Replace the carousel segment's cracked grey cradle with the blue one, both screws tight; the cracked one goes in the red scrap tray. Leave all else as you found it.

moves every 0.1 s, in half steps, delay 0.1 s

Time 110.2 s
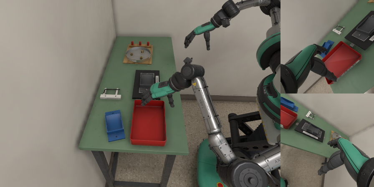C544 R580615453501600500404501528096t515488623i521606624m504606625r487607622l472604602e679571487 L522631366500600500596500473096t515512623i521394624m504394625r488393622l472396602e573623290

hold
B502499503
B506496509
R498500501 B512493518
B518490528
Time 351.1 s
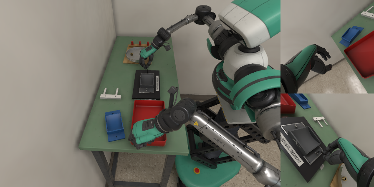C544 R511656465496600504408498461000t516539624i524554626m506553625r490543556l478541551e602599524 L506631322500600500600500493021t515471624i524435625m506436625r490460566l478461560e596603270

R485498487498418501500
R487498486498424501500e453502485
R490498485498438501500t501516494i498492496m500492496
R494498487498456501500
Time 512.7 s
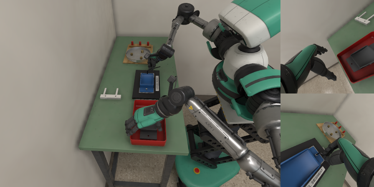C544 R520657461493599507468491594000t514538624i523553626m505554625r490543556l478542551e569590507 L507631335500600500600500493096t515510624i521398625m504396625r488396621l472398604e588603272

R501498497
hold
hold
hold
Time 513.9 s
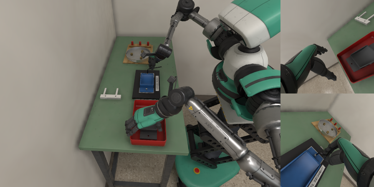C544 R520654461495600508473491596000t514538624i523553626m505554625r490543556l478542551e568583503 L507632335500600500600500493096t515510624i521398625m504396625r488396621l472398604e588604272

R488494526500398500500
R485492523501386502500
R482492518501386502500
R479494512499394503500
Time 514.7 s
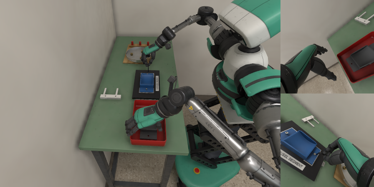C544 R513652466493600497401492486000t514538624i523553626m505554625r490543556l478542551e607601525 L507631335500600500600500493096t515510624i521398625m504396625r488396621l472398604e588603272

R482498495496422502500
R483498493498422501500
R483496488498420501500e443494488 Le501500502
R487496482498412501500e426500480
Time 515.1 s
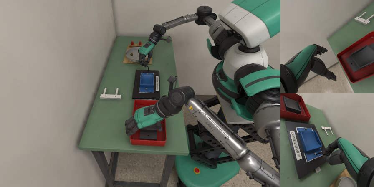C544 R509652465496600492431492429000t514538624i523553626m505554625r490543556l478542551e600599524 L507631335500600500600500493096t515510624i521398625m504396625r488396621l472398604e588603272

R491500478498400501500
R494498474499390503500
R499498471500384500500
R506500471500384500500e387496428
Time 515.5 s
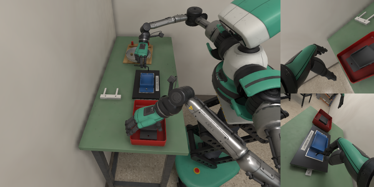C544 R508652461501600490488491401000t514538624i523553626m505554625r490543556l478542551e585599519 L507631335500600500600500493096t515510624i521398625m504396625r488396621l472398604e588604272

R511500472500384500500e399490420
R518500478503382501500e414492419
R524502482503382501500e432488424
R524502486504398500500e450488438
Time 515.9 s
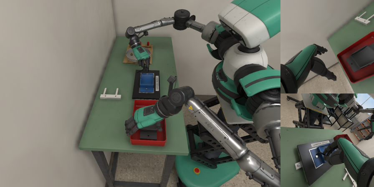C544 R510652456508600494568490427000t514538624i523553626m505554625r490543556l478542551e564598503 L506631335500600500600500493096t515510624i521398625m504396625r488396621l472398604e588603272

R517498494504426500500e472490460
R511498499502458499500e485494478
R505500502502482499500
hold
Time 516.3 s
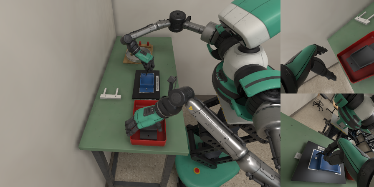C544 R514652454510599499596490475000t514538624i523553626m505554625r490543556l478542551e556596494 L507631335500600500600500493096t515510624i521398625m504396625r488396621l472398604e588604272

hold
hold
hold
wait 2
R492508493500504500500
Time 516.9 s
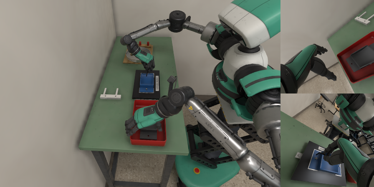C544 R514652454510599500597490477000t514538624i523553626m505554625r490543556l478542551e556596494 L507631335500600500600500493096t515510624i521398625m504396625r488396621l472398604e588604272

R485516487500506500500
R488516488498506501500
R493510495
hold
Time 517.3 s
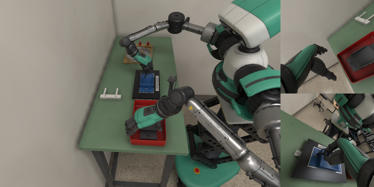C544 R512655452510599500596490474000t514538624i523553626m505554625r490543556l478542551e555598492 L507631335500600500600500493096t515510624i521398625m504396625r488396621l472398604e588604272

R500500500501500502500
hold
hold
hold
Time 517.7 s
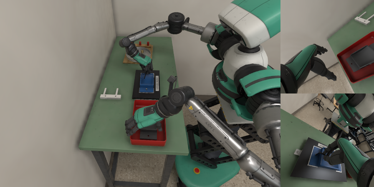C544 R512655452509600500596491473000t514538624i523553626m505554625r490543556l478542551e555598492 L507631335500600500600500493096t515510624i521398625m504396625r488396621l472398604e588604272

hold
R502498499
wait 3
R502502499
R503502496
R503502496
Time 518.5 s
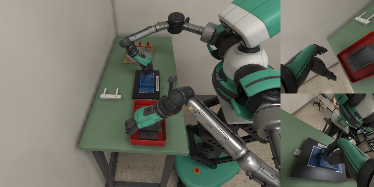C544 R512656452509600500596491473000t514538624i523553626m505554625r490543556l478542551e555598492 L507631335500600500600500493096t515510624i521398625m504396625r488396621l472398604e588604272

hold
R502502499500494500500
R502502499500490500500
R500502500500500500500
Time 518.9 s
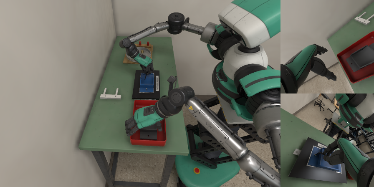C544 R512656451509600500597491476000t514538624i523553626m505554625r490543556l478542551e555598491 L507631335500600500600500493096t515510624i521398625m504396625r488396621l472398604e588604272

R498502501499508498500
R501502502499496498500
R504502500500484500500
R503502501501498502500
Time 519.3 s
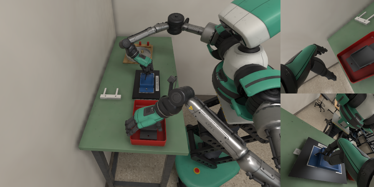C544 R512656451510600500597490478000t514538624i523552626m505554625r490543556l478542551e554599491 L507631335500600500600500493096t515510624i521398625m504396625r488396621l472398604e588604272

R496502502500518500500
R499502503500506500500e500494500
R504502500500486500500
R502500499500492500500
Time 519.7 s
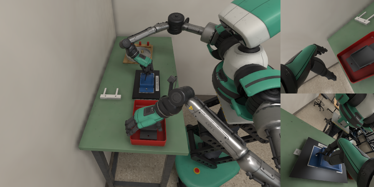C544 R512657451510600500597491477000t514538624i523552626m505554625r490543556l478542551e554598491 L507631335500600500600500493096t515510624i521398625m504396625r488396621l472398604e588604272

R496500502500512500500
R495498503498524501500
R495498504498526501500
R496500502500516500500
